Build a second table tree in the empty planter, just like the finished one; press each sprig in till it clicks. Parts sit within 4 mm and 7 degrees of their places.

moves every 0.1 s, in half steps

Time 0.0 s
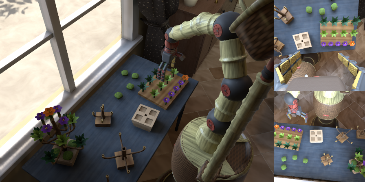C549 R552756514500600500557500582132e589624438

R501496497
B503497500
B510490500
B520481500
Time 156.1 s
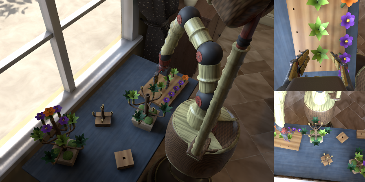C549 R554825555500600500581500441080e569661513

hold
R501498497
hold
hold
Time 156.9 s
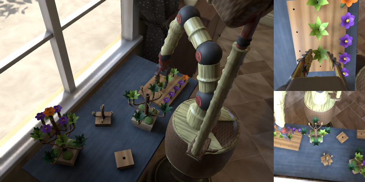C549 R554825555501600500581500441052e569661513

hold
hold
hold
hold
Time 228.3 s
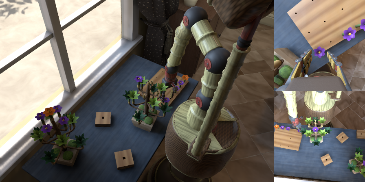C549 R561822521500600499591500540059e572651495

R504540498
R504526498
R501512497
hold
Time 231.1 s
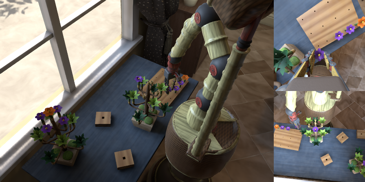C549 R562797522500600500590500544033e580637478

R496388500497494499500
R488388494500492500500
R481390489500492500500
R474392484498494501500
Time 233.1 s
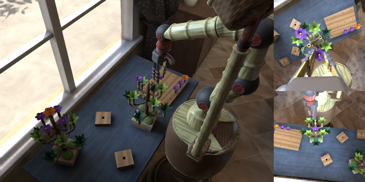C549 R537734485500600500581500559033e611621427

hold
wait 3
R504498503
hold
hold
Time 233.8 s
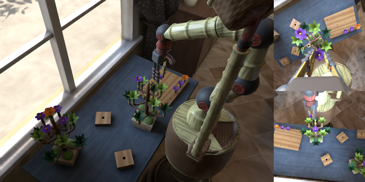C549 R537734486500600500581500559033e611621427

hold
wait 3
R506500488
R506506475
R506514466
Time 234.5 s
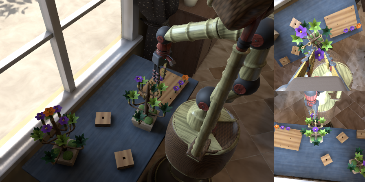C549 R538735482500600500581500559033e613621426

R506520466500498500500
R505522478
R503520492
R502518499
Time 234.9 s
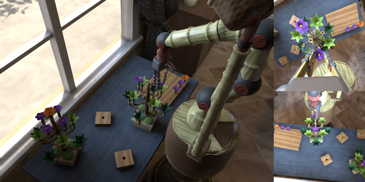C549 R538740478500600500581500559033e614622427

R503518501
R503514501
R504512500
hold
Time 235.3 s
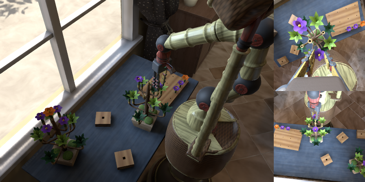C549 R538744478500600500581500559034e612622428

hold
hold
R502498499
hold
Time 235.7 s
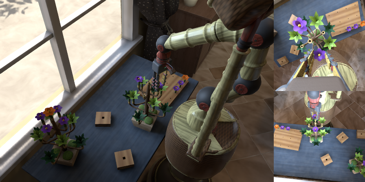C549 R538744478500600500581500559041e612622428

R510506497503500507500
R516512497507500514500
R517514494506500513500
R509514496
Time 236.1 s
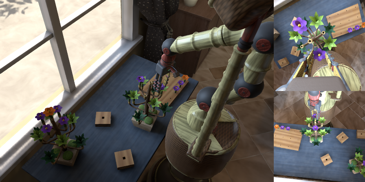C549 R540746477493600503580503559043e618624424

R503516501
R499518503
R501520502
R500520500
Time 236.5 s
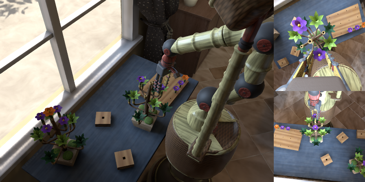C549 R541746477493600504580504559044e618624423

hold
R499520503
hold
hold
R496512502
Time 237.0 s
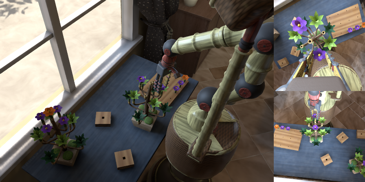C549 R541746477493600504580504559044e618624423

R495504504
R486496509497500493500
R481492511493500486515
R485492510
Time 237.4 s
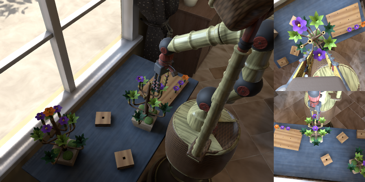C549 R539745478498600501581501559044e613622427

hold
R504498500500502500500
hold
hold
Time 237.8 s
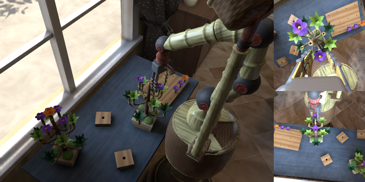C549 R538745479500600500581499559060e611622428

hold
hold
hold
hold
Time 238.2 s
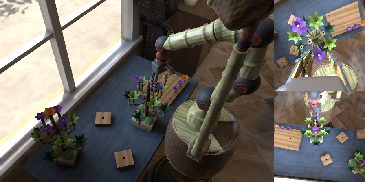C549 R537745479500600500581499559059e611622429

hold
hold
R503488501
R503474501
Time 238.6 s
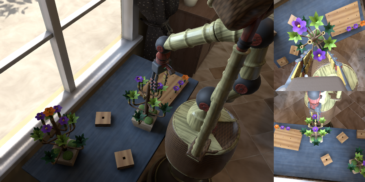C549 R538744479500600500581499559059e612622428

R503456501
R506444504
R519432526
R534432552
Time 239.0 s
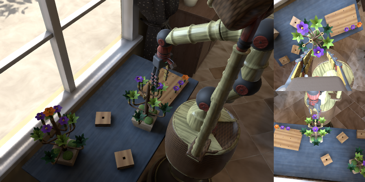C549 R539734480500600501581500559059e616622424

R548464577498504501500
R556506588500506500500
R557544590499506498500
R554564585501506497500
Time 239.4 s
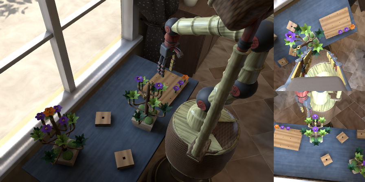C549 R549732497499600499583501556059e608621423

R551578578501506497500
R547584570504506498500
R546588567504506498500
R544590563504506498500
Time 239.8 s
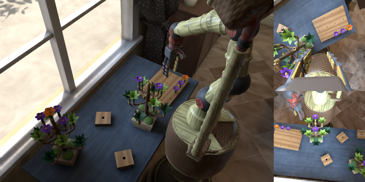C549 R558749512500600499585501553059e597621437

R543592561502506499500
R542594560502506499500
R542594560503506501500
R541594558504506500500
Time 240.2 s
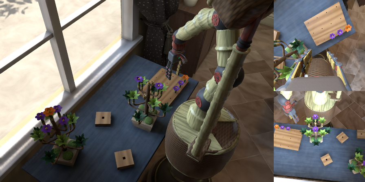C549 R566768525499600498587501549059e590625457

R541594558504506498500
R539594557502506499500
R538596555502506499500
R536598551502506499500
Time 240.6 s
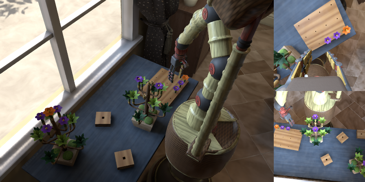C549 R573788537499600498589501545059e587634479

R534598548504506498500
R531594545504506498500
R525582534
R519568526503502501500
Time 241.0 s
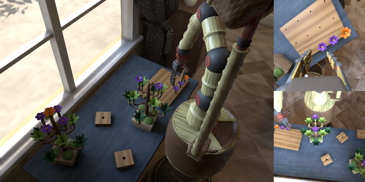C549 R579807547500600499591501542059e587646498

R514550515
R508534507
R504516500
hold
